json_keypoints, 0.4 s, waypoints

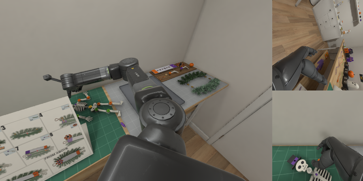R 605 -387 82, 38 18 -91, 45 -89 1, 27, tips 15 18 124, 15 76 125, 6 43 74, -10 40 66, -22 39 59. L 404 609 102, 100 0 -6, 3 -82 57, 96, tips 15 12 123, 21 -106 124, 4 -106 125, -13 -107 122, -28 -104 102. Base. Head -69 41. Camera 32 -78 556, 25 -70 -66, -93 -36 2
{"right": {"points": [560.0, -409.2, 191.3, 594.6, -366.2, 82.2, 615.7, -407.9, 82.4], "thumb": [15.1, 17.8, 124.3], "index": [14.9, 75.7, 125.5], "middle": [6.1, 43.2, 73.7], "ring": [-9.7, 40.0, 65.6], "little": [-21.6, 38.8, 59.2]}, "left": {"points": [284.5, 608.5, 108.7, 406.2, 560.9, 134.6, 402.3, 656.4, 68.9], "thumb": [15.0, 12.0, 123.1], "index": [21.1, -105.7, 124.2], "middle": [4.0, -106.2, 125.3], "ring": [-12.5, -106.9, 121.5], "little": [-28.1, -104.4, 102.2]}, "base": [0.0, 0.0, 0.000], "head": [-1.207, 0.718]}

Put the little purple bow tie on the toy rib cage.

{"right": {"points": [559.9, -409.3, 191.1, 586.9, -351.1, 82.0, 623.3, -423.3, 82.4], "thumb": [15.0, -8.3, 124.3], "index": [14.8, 102.4, 124.6], "middle": [5.8, 43.6, 73.7], "ring": [-9.8, 40.1, 65.5], "little": [-21.2, 38.9, 58.4]}, "left": {"points": [284.3, 608.4, 108.7, 406.0, 560.7, 134.8, 402.2, 656.3, 69.2]}}
